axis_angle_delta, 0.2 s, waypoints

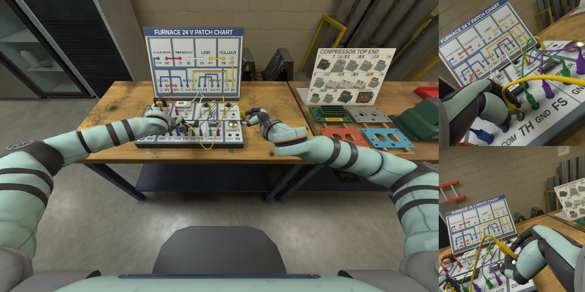R 496 -80 236, 44 77 -47, 87 -50 0, 3, tips 15 27 90, 15 47 92, 5 37 53. L 583 160 70, 7 -25 -97, -100 0 -7, 2, tips 13 -32 104, 20 -44 105, 4 -49 104. Base. Head 0 49. Camera 111 -1 586, 60 0 -80, 0 -100 0

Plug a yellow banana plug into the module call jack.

right position: 0.1 0.0 0.0; rotation: -0.32 0.95 -0.01 0.1; gripper: 0.0; thumb: 0.1 0.7 -0.3; index: 0.1 -0.6 -0.3; middle: 0.0 0.0 0.0
left position: -0.1 0.0 -1.2; rotation: 0.19 0.98 0.04 0.3; gripper: 0.0; thumb: 0.0 -1.4 -0.5; index: -0.2 0.6 -0.2; middle: 0.0 0.9 -0.3
base: 0.0 0.0 0.0
head: 0.1 -0.1
